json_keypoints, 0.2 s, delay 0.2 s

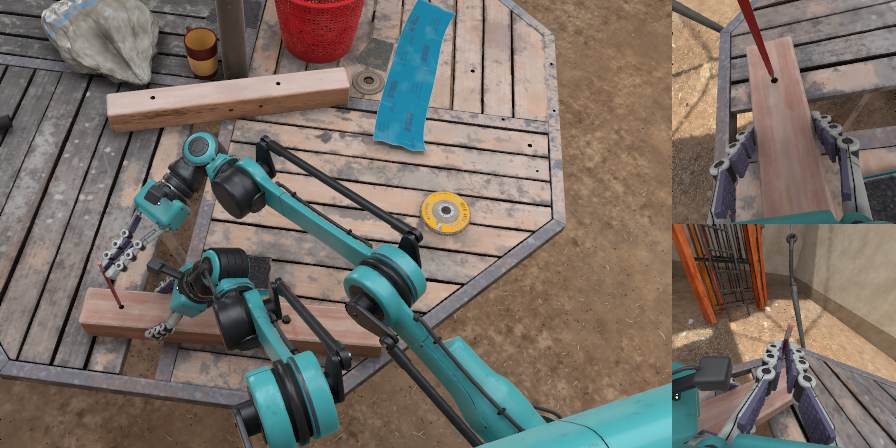R 729 163 210, -20 92 -34, 98 21 2, 6. L 680 129 57, 38 43 -82, 75 -67 0, 74. Camera 77 251 1307, 38 -36 -85, -62 -79 5
{"right": {"points": [752.3, 52.4, 250.5, 716.2, 160.1, 209.5, 741.5, 165.6, 210.0]}, "left": {"points": [633.9, 77.7, 155.2, 714.9, 97.6, 56.8, 644.3, 160.5, 56.8]}}

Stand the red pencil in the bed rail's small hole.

{"right": {"points": [752.5, 52.8, 227.9, 719.3, 161.1, 187.0, 739.0, 165.4, 187.3]}, "left": {"points": [634.1, 78.0, 154.4, 709.6, 102.6, 55.9, 650.2, 155.7, 55.9]}}
